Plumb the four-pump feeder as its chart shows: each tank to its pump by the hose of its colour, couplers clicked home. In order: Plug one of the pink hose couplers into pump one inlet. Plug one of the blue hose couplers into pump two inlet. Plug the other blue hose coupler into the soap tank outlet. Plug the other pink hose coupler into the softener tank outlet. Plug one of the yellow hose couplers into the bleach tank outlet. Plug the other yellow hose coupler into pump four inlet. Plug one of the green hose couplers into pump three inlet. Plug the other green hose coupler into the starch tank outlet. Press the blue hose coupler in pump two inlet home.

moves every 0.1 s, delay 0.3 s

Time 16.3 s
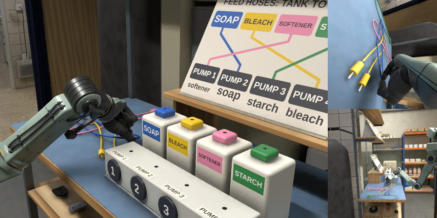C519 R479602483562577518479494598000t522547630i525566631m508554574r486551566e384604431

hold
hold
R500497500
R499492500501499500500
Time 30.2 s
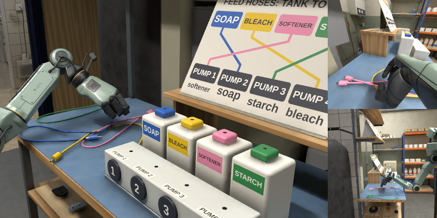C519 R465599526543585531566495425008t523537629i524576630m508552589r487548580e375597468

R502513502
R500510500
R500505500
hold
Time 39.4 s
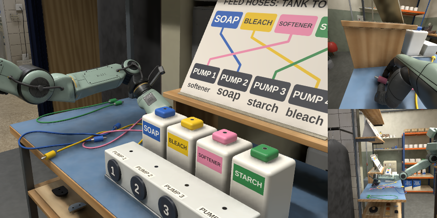C519 R513611518553585508523495403013t523534628i523579630m508553590r487548580e409562484

Rt499504500i500495500
Ri500495500
Ri500495500
Rt499499501i500499500
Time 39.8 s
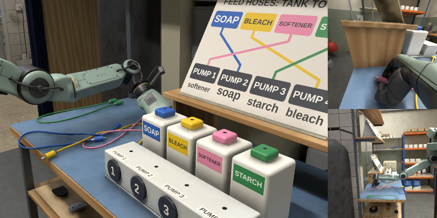C519 R513611518553585508523495403009t524536628i524575630m508553590r487548580e409562484

Rt499506498i501493497m500500498r500500498
Rt500515494i503485492m500499496r500500496
Rt502522489i505479487
Rm500500496r500500496
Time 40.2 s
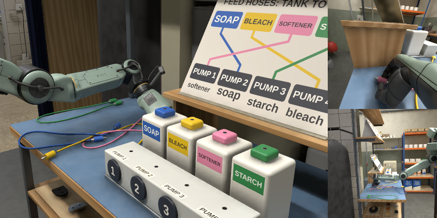C519 R513611518553585508523495403006t523538628i524572631m508553590r487548580e409562484

R500499499i504480488m500500496r500500497
R500495499m500500496r500500497
R500490500t501517492i503482490m500500496r500500497
R500486500t501513495i502486493m500500496r500501497
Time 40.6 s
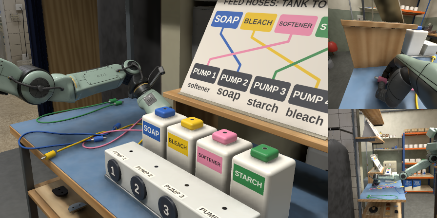C519 R513611518553585508523495403002t523540627i524570630m508552585r487548575e409562484

R500485500t500509497i500489495m500500496r500501497
R500486500m501500497r500501497
R500491500m501501497r500501497
hold
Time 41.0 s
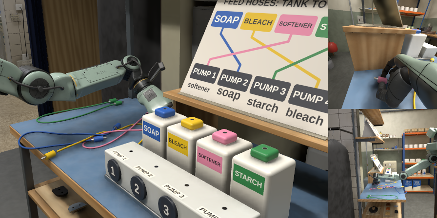C519 R513607518552585508523495403002t522540628i527570631m508552580r487549572e409563484

hold
Rm500501499r500502499
hold
hold
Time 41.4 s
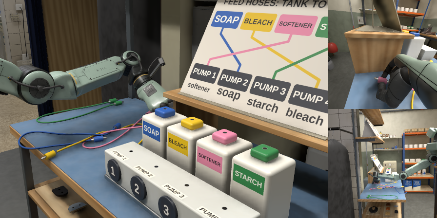C519 R513604518552585508523495403003t522539628i524570631m509553576r487550568e409562484

R500491500
R499480500
R495467501
R491458502500499500500
